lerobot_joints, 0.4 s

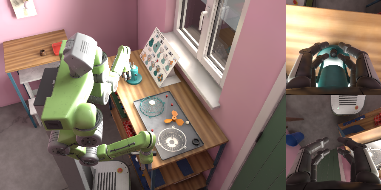R joints -1 -63 94 87 105 165 15, 335 -194 156, 0 0 -100, 0 100 0, 21, tips 18 -19 147, 18 19 147, -18 19 147, -18 -19 147. L joints 72 -8 66 45 134 128 -5, 217 620 50, 0 0 -100, -39 92 0, 24, tips 18 21 147, 18 -19 146, -18 -20 146, -18 20 146. Torso joints 691. Base. Camera 291 -895 1486, 3 68 -74, 100 -4 0
{"right_j1.pos": -0.6, "right_j2.pos": -62.7, "right_j3.pos": 94.0, "right_j4.pos": 87.0, "right_j5.pos": 104.8, "right_j6.pos": 165.0, "right_j7.pos": 15.4, "right_grip.pos": 17, "right_thumb_x.pos": 18.4, "right_thumb_y.pos": -18.7, "right_thumb_z.pos": 146.5, "right_index_x.pos": 18.4, "right_index_y.pos": 18.6, "right_index_z.pos": 146.7, "right_middle_x.pos": -18.4, "right_middle_y.pos": 18.6, "right_middle_z.pos": 146.7, "right_ring_x.pos": -18.4, "right_ring_y.pos": -18.6, "right_ring_z.pos": 146.7, "left_j1.pos": 72.1, "left_j2.pos": -8.3, "left_j3.pos": 66.1, "left_j4.pos": 44.7, "left_j5.pos": 134.3, "left_j6.pos": 128.4, "left_j7.pos": -5.0, "left_grip.pos": 19, "left_thumb_x.pos": 18.4, "left_thumb_y.pos": 20.7, "left_thumb_z.pos": 146.6, "left_index_x.pos": 18.4, "left_index_y.pos": -19.5, "left_index_z.pos": 146.4, "left_middle_x.pos": -18.4, "left_middle_y.pos": -20.0, "left_middle_z.pos": 146.1, "left_ring_x.pos": -18.4, "left_ring_y.pos": 20.0, "left_ring_z.pos": 146.5, "t1.pos": 691.1, "forward.pos": 0.0, "left.pos": 0.0, "turn_left.pos": 0.0}

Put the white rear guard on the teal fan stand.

{"right_j1.pos": -0.5, "right_j2.pos": -61.4, "right_j3.pos": 93.6, "right_j4.pos": 86.1, "right_j5.pos": 104.9, "right_j6.pos": 164.9, "right_j7.pos": 15.4, "right_grip.pos": 17, "right_thumb_x.pos": 18.4, "right_thumb_y.pos": -18.9, "right_thumb_z.pos": 146.6, "right_index_x.pos": 18.4, "right_index_y.pos": 18.9, "right_index_z.pos": 146.8, "right_middle_x.pos": -18.4, "right_middle_y.pos": 18.9, "right_middle_z.pos": 146.8, "right_ring_x.pos": -18.4, "right_ring_y.pos": -18.9, "right_ring_z.pos": 146.8, "left_j1.pos": 72.3, "left_j2.pos": -8.8, "left_j3.pos": 67.2, "left_j4.pos": 44.7, "left_j5.pos": 133.7, "left_j6.pos": 129.3, "left_j7.pos": -5.8, "left_grip.pos": 20, "left_thumb_x.pos": 18.4, "left_thumb_y.pos": 20.7, "left_thumb_z.pos": 146.6, "left_index_x.pos": 18.4, "left_index_y.pos": -21.6, "left_index_z.pos": 146.4, "left_middle_x.pos": -18.4, "left_middle_y.pos": -21.1, "left_middle_z.pos": 146.1, "left_ring_x.pos": -18.4, "left_ring_y.pos": 21.1, "left_ring_z.pos": 146.6, "t1.pos": 691.1, "forward.pos": -0.2, "left.pos": 0.0, "turn_left.pos": 0.0}
